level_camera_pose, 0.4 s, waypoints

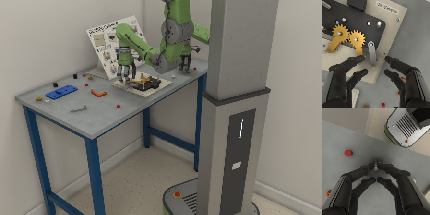R 133 750 1857, 0 100 0, -33 0 -94, 6, tips 19 -12 146, 18 11 146, -18 8 145, -18 -9 145. L -183 717 1632, 1 100 1, -34 1 -94, 45, tips 19 26 146, 18 -35 147, -18 -28 147, -18 27 147. Base. Camera 776, 0 48 88, 100 1 0
R533688714500600500467500406006t500500500i500500500m500500500r500500500 L454679658501600501466501406045t500500500i500500500m500500500r500500500 B500500500

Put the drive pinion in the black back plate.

R533687714500600500467500406000t500504499i500494498m500498500r500502500 L438676639501600500412501452039t499501501i500508500r500501499
